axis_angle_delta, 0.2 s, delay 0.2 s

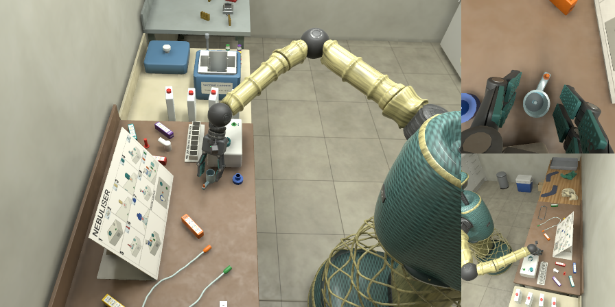R 798 -60 50, 7 46 -89, 99 -14 0, 58. Base. Camera 574 826 1192, 11 -65 -75, -98 -19 2

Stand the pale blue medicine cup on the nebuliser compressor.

position: 0.0 0.0 0.1; gripper: 2.5
base: 0.0 0.0 0.0
